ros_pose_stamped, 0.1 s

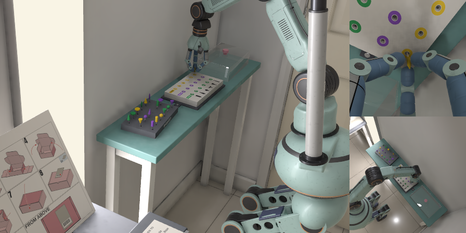R 489 -151 61, 1 0 -100, 100 2 1, 10, tips 0 -13 146, 11 7 146, -11 6 146. Base. Camera -288 1576 872, 39 -78 -49, -87 -48 9
pose: {position: {x: 0.4889, y: -0.1506, z: 0.0614}, orientation: {x: 0.699, y: 0.715, z: 0.004, w: 0.002}}
gripper: {position: 0.0097}
thumb: {thumb_x: 0.0000, thumb_y: -0.0128, thumb_z: 0.1463}
index: {index_x: 0.0112, index_y: 0.0065, index_z: 0.1462}
middle: {middle_x: -0.0112, middle_y: 0.0063, middle_z: 0.1463}
base: {forward: 0.0000, left: 0.0000, turn_left: 0.000}

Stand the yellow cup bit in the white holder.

pose: {position: {x: 0.4889, y: -0.1492, z: 0.0744}, orientation: {x: 0.699, y: 0.715, z: 0.004, w: 0.002}}
gripper: {position: 0.0161}
thumb: {thumb_x: 0.0000, thumb_y: -0.0178, thumb_z: 0.1463}
index: {index_x: 0.0162, index_y: 0.0095, index_z: 0.1462}
middle: {middle_x: -0.0162, middle_y: 0.0093, middle_z: 0.1463}
